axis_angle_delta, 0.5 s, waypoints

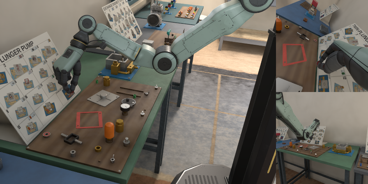R 752 67 897, 0 0 -100, 58 81 0, 0, tips 20 47 147, 22 68 149, 8 54 76, -14 51 68. Base. Camera 496 1088 1458, -2 -88 -48, -100 -1 6

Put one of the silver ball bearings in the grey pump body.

position: -4.5 -18.9 0.5; rotation: 0.02 0.02 1.00 3.4; thumb: 0.2 1.7 -0.6; index: 0.3 -1.6 -0.6; middle: 0.0 0.0 0.0; ring: 0.0 0.0 0.1
base: 0.0 0.0 0.0
